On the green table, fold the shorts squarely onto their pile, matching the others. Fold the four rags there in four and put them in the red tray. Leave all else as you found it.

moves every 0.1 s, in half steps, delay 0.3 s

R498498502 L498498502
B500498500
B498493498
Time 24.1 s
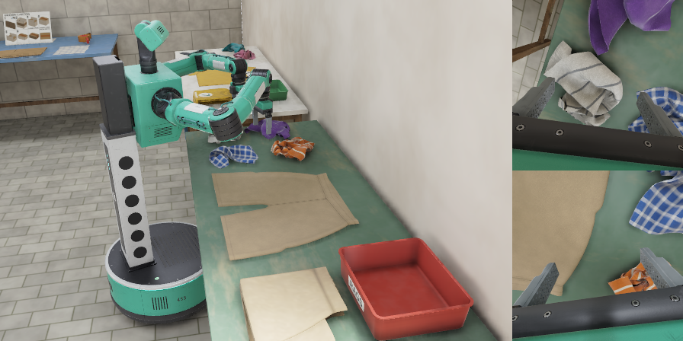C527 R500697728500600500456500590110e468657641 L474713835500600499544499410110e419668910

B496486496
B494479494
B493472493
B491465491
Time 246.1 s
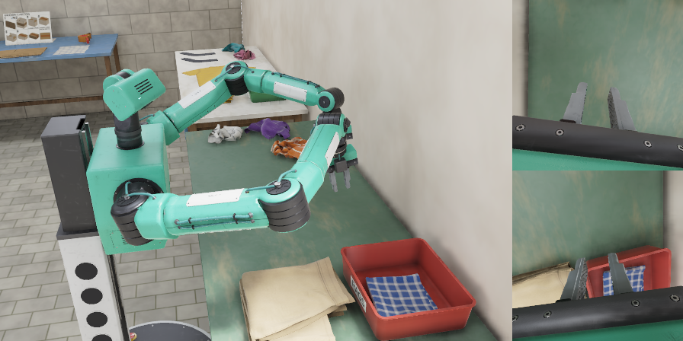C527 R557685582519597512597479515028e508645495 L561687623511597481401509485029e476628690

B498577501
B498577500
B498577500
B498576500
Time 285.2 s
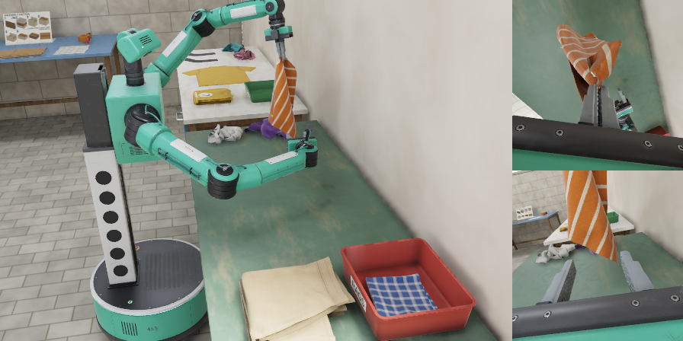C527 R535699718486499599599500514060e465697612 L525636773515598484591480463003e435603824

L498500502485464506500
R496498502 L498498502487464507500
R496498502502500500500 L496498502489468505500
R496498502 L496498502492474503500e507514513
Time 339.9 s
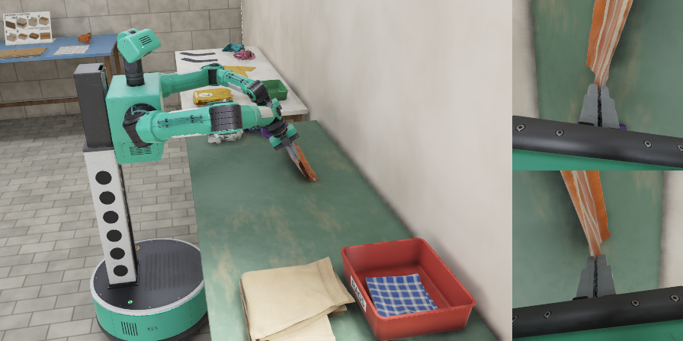C527 R533720703550586507585449512002e469644618 L520721787550586508415551488002e440674861

R488498499
R494498499
hold
L498498500
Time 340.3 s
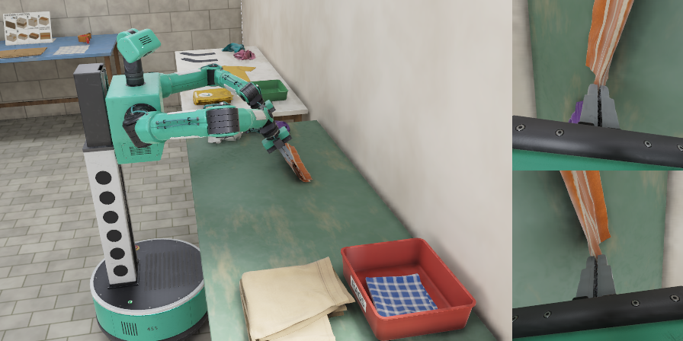C527 R528720702552585507584447512002e468645615 L515722786552585508416553488002e439675863

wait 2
R490496497500500500500 L490498499500500500500
R482496496500500502500e496492498 L480496496500500504500
R471492493499500506500 L471492493499500506500
R465488490499500510500 L465488490499500510500
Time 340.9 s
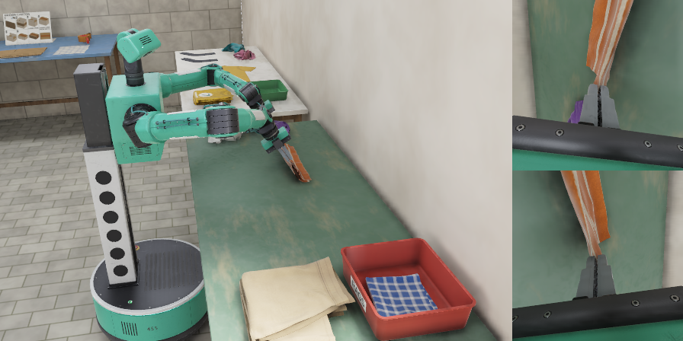C527 R527720702552585507584447512002e468644615 L515722786552585508416552488002e439675863

R465484488498500516500 L465484488498500514500e504486496
R471478489498500520500 L469478488498500518500e507480495
R481474492495502524500 L479472492495500524500
R487470494495502528500 L486470496495500528500
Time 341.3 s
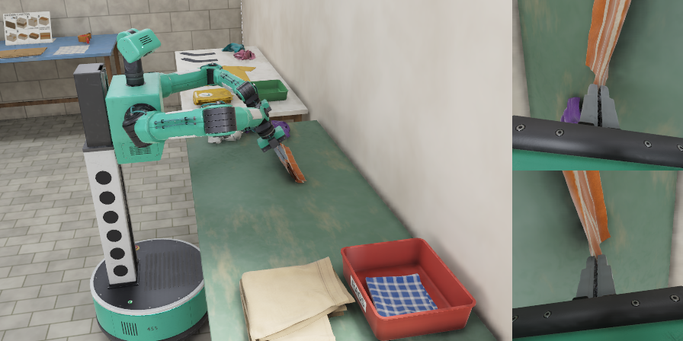C527 R521718700546589507588454513002e465642613 L508720784546589507412546487002e439673863

R490462497495500530500 L490464497497500530500
R490458497497500530500 L490458497497500530500
R492458499497500526500 L492456497495500528500
R494460499497500522500 L494460497495500524500
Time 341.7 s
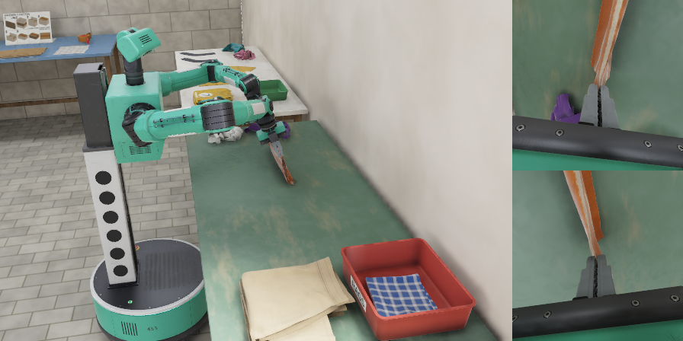C527 R518712698528596504595472514002e465638614 L505714783528596504405529486002e442669860

R496466502498500518500 L496468500498500518500
R496476502499500512500 L496476500499500512500
R498488500497500506500 L498488500499500506500
R498494500
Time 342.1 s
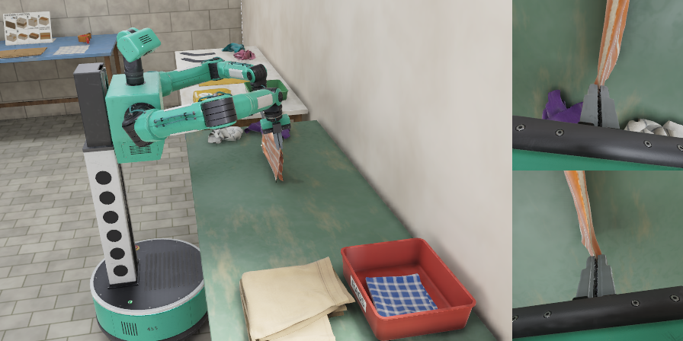C527 R517704698511599502598489514002e466636616 L504705782510599502402510486002e444665857

L498498502
hold
hold
hold
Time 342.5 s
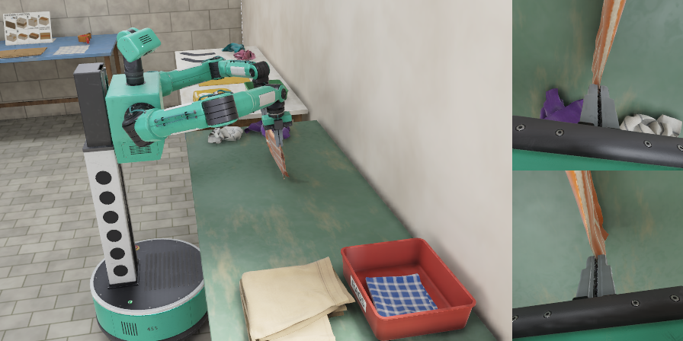C527 R517703698509600501599491514002e466636617 L504704782509600501401509486002e445665856

hold
L498500502
hold
hold
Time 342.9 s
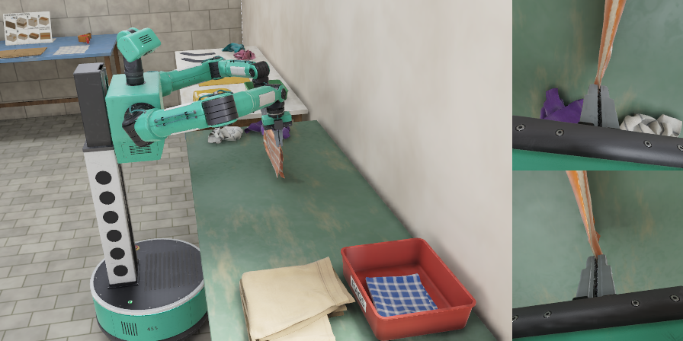C527 R517703698509600501599491514002e466636617 L504704782509600501401509486002e445665856

hold
hold
hold
hold
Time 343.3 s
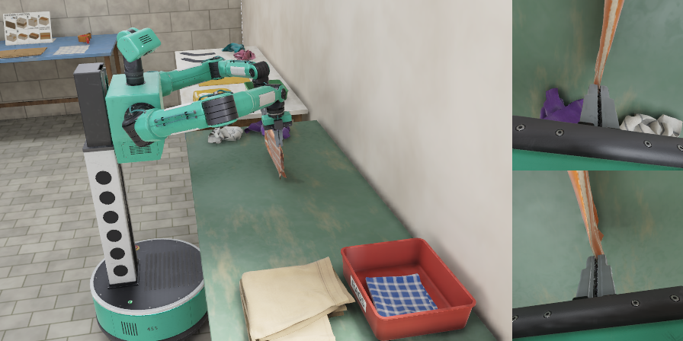C527 R517703698509600501599491514002e466636617 L504705782509600501401509486002e445665856

hold
hold
hold
hold
